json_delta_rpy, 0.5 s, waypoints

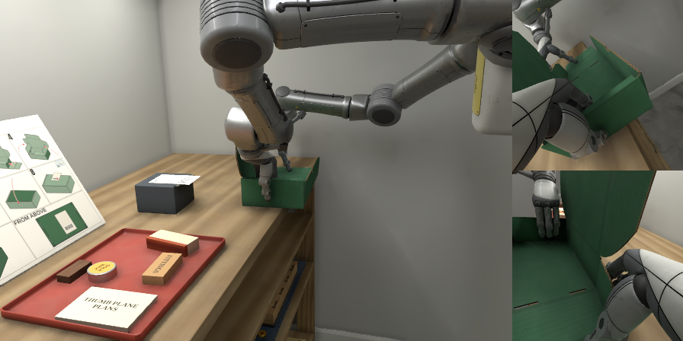R 685 -238 876, -34 32 -88, 49 86 13, 104, tips 9 -12 132, 24 111 135, 7 113 136, -11 113 131. L 578 40 882, 1 -3 -100, -20 98 -3, 8, tips 18 -48 131, 25 -72 135, 7 -73 134, -11 -72 131. Base. Camera 126 950 1226, 45 -85 -26, -89 -46 -4

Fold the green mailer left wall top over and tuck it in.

{"right": {"position": {"x": -4.5, "y": 1.8, "z": -16.6}, "rotation": {"roll": 4.0, "pitch": -1.6, "yaw": 1.7}, "grip": 0.89, "thumb": {"thumb_x": 4.0, "thumb_y": 24.8, "thumb_z": 4.9}, "index": {"index_x": 3.0, "index_y": -5.1, "index_z": 2.0}, "middle": {"middle_x": 0.0, "middle_y": 0.1, "middle_z": 0.0}, "ring": {"ring_x": 0.0, "ring_y": -0.1, "ring_z": 0.0}}, "left": {"position": {"x": 1.8, "y": -3.5, "z": 0.6}, "rotation": {"roll": -0.7, "pitch": -0.1, "yaw": 0.0}, "grip": 0.00, "thumb": {"thumb_x": 0.8, "thumb_y": -24.5, "thumb_z": -12.2}, "index": {"index_x": -1.7, "index_y": 15.6, "index_z": -4.9}, "middle": {"middle_x": 0.0, "middle_y": 4.7, "middle_z": -1.3}, "ring": {"ring_x": 0.0, "ring_y": 2.0, "ring_z": -0.6}}, "base": {"forward": -0.2, "left": 0.1, "turn_left": 0.0}}
